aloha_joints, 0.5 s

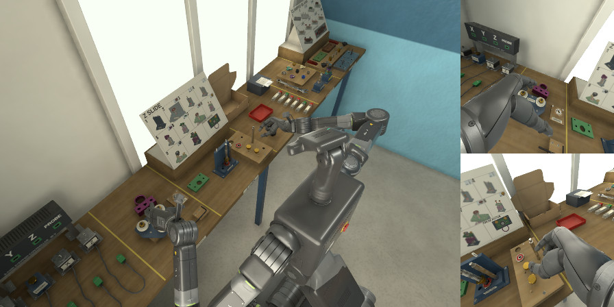R joints 109 90 -116 130 -145 38 -57, 462 -310 143, 47 61 -64, 79 -61 0, 15, tips 15 26 124, 15 68 126, 6 43 74, -10 40 66, -21 39 60. L joints 12 62 13 137 52 -76 95, 438 301 215, 49 -59 -64, -77 -64 0, 96, tips 15 12 123, 21 -106 124, 4 -106 125, -13 -107 122, -28 -104 102. Torso joints 281. Base. Camera -134 552 1145, 46 -48 -74, -74 -67 -2
[0.209, 1.075, 0.233, 2.385, 0.910, -1.325, 1.653, 1.00, 0.015, 0.012, 0.123, 0.021, -0.106, 0.124, 0.004, -0.106, 0.125, -0.013, -0.107, 0.122, -0.028, -0.104, 0.102, 1.898, 1.577, -2.017, 2.275, -2.525, 0.672, -0.995, 0.16, 0.015, 0.026, 0.124, 0.015, 0.068, 0.126, 0.006, 0.043, 0.074, -0.010, 0.040, 0.066, -0.021, 0.039, 0.060, 0.281, 0.000, 0.000, 0.000]

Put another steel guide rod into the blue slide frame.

[0.209, 1.076, 0.233, 2.386, 0.909, -1.326, 1.653, 1.00, 0.015, 0.012, 0.123, 0.021, -0.106, 0.124, 0.004, -0.106, 0.125, -0.013, -0.107, 0.122, -0.028, -0.104, 0.102, 1.786, 1.500, -2.039, 1.991, -2.350, 0.328, -1.282, 0.16, 0.015, 0.025, 0.124, 0.015, 0.068, 0.125, 0.006, 0.044, 0.074, -0.010, 0.040, 0.066, -0.021, 0.039, 0.060, 0.281, 0.000, 0.000, 0.000]
